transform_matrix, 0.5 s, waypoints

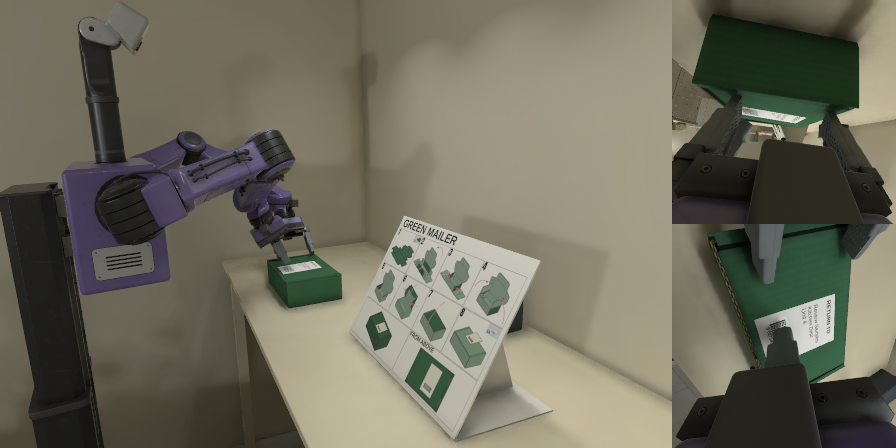R 473 96 102, 43 -4 -90, 90 -9 43, 0. L 535 170 92, -6 -71 -70, 99 -11 2, 94. Base. Camera 26 -1150 476, 44 88 -21, 89 -45 -4
right matrix: 0.102 0.898 0.428 0.473 0.995 -0.094 -0.041 0.096 0.003 0.430 -0.903 0.102; gripper: 0.000
left matrix: 0.091 0.994 -0.061 0.535 0.696 -0.107 -0.710 0.170 -0.713 0.023 -0.701 0.092; gripper: 0.094
base: 0.000 0.000 0.000

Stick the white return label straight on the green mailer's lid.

right matrix: 0.103 0.900 0.423 0.564 0.995 -0.093 -0.044 0.057 0.000 0.425 -0.905 0.102
left matrix: 0.076 0.994 -0.073 0.535 0.701 -0.105 -0.706 0.170 -0.709 0.002 -0.705 0.087
